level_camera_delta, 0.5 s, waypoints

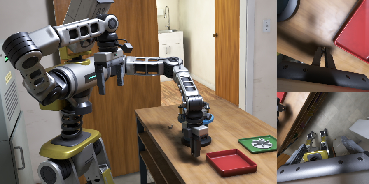R -108 274 1146, 0 100 0, -44 0 -90, 110. L 191 605 1302, 0 100 -1, 48 -1 -88, 12. Base. Camera 1497, -2 25 97, 100 6 0

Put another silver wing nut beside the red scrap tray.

R500500500 L499510499501501500488 B500500500
